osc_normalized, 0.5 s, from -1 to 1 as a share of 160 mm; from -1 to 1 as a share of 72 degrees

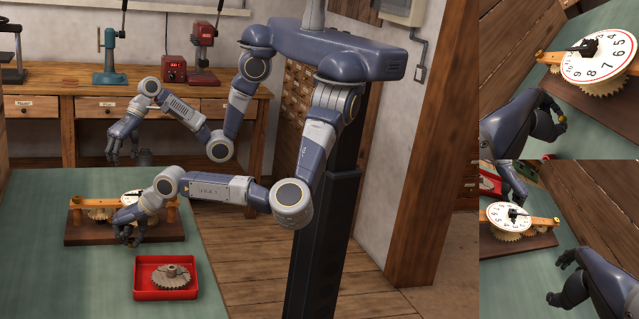R 478 -278 144, 0 0 -100, 90 44 0, 55, tips 15 12 125, 24 81 125, 6 82 125, -10 40 66, -21 39 60. L 545 42 41, 0 0 -100, -72 69 0, 3, tips 15 -34 124, 16 -59 125, 7 -44 67, -10 -40 59, -21 -40 54. Base. Camera 870 1187 777, -44 -81 -38, -89 45 9

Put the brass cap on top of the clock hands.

[0.000, 0.000, 0.000, 0.000, 0.000, 0.000, -0.14, 0.000, 0.000, 0.000, 0.000, 0.000, 0.000, 0.000, 0.000, 0.000, 0.000, 0.000, 0.000, 0.000, 0.000, 0.000, -0.005, -0.016, 0.512, 0.000, 0.000, 0.000, 1.00, 0.000, 0.000, 0.000, 0.000, 0.000, 0.000, 0.001, -0.007, -0.024, -0.005, -0.011, -0.014, -0.003, -0.010, -0.020, 0.000, 0.000, 0.000]
